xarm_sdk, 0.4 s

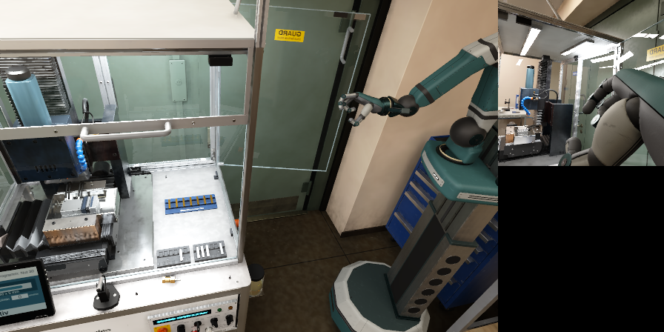R 558 102 1447, 71 47 -53, 70 -39 60, 23, tips 16 21 107, 16 73 108, 6 44 73. Base. Camera 834 1090 1958, 3 -79 -62, -99 -9 7
arm.set_servo_cartesian([558.1, 102.1, 1447.2, 131.5, -37.2, 95.2])
arm.set_gripper_position(202)
arm.move_thumb(16.1, 20.8, 107.3)
arm.move_index(16.4, 73.4, 108.2)
arm.move_middle(6.0, 43.8, 73.0)
base.move(0.0, 0.0, 0.0)

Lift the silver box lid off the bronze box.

arm.set_servo_cartesian([520.9, 138.8, 1349.0, 155.0, -18.9, 93.7])
arm.set_gripper_position(239)
arm.move_thumb(15.9, 17.6, 106.8)
arm.move_index(16.4, 75.4, 107.2)
arm.move_middle(6.0, 43.8, 74.2)
